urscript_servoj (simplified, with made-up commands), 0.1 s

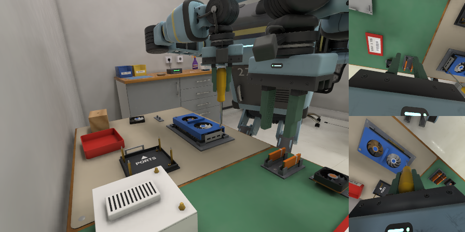R joints 125 17 -83 106 99 -97 -119, 420 -20 178, -2 0 -100, -48 88 1, 27. L joints 119 32 -83 84 -90 97 -148, 578 176 146, 0 -1 -100, -35 -94 1, 33. Torso joints 381. Base. Camera 912 239 274, -69 -65 -32, -67 74 -6
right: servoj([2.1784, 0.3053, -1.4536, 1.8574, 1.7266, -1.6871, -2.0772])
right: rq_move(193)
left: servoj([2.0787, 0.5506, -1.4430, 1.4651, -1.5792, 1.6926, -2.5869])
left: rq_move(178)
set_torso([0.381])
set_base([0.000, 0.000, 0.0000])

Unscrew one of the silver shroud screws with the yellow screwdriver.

right: servoj([2.1455, 0.3005, -1.4469, 1.8583, 1.6991, -1.7010, -2.5801])
right: rq_move(255)
left: servoj([2.0651, 0.5490, -1.4487, 1.4611, -1.5838, 1.6839, -2.5897])
set_torso([0.386])
